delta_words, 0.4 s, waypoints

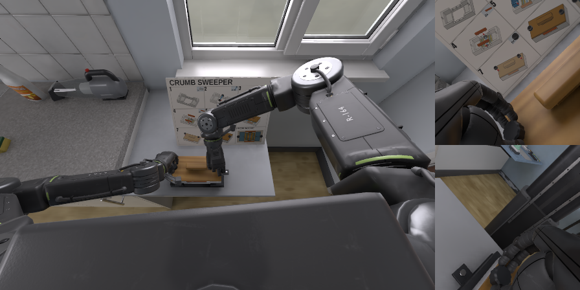R 9 573 207, 1 100 0, 18 0 -98, 23, tips 13 21 104, 20 56 105, 5 56 105, -8 34 55, -18 33 50. L -173 573 209, 0 100 0, -6 0 -100, 22, tips 13 -21 104, 21 -55 106, 5 -56 106, -8 -34 55, -18 -32 50. Base. Head -5 62. Camera 651, 0 88 47, 100 0 0

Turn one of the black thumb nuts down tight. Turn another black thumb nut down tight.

R down 2 near 1 cw 34 close 2t500502500i500497500m500498500r500500500l500500500 L down 2 near 1 cw 27 close 18t501489498i498506498m500506498r500500497l501500498 B500500500
